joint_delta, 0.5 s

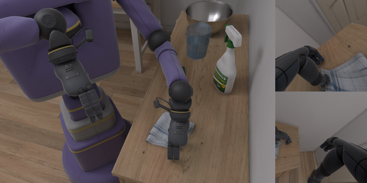R joints 101 14 -93 101 -120 86 -91, 504 -1 1093, 0 0 -100, 100 0 0, 83, tips 17 -11 104, 26 92 107, 7 92 107. L joints 37 21 -31 72 43 -55 -18, 589 202 822, 4 0 -100, -82 57 -3, 41, tips 17 -11 105, 26 -68 107, 7 -68 107. Torso joints 388. Camera 913 -23 1492, -67 25 -70, 44 89 -9

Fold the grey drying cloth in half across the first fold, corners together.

L462518519538521541486483t500493500i500511500m500511500
